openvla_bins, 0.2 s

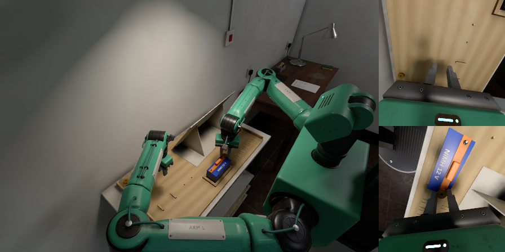R 183 145 1018, 0 76 65, -99 -9 10, 24. L -126 210 918, 1 75 66, 75 43 -50, 25. Camera 882, -1 -76 -65

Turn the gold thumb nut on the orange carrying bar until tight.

128 128 128 128 95 100 91 128 128 128 128 128 128 58
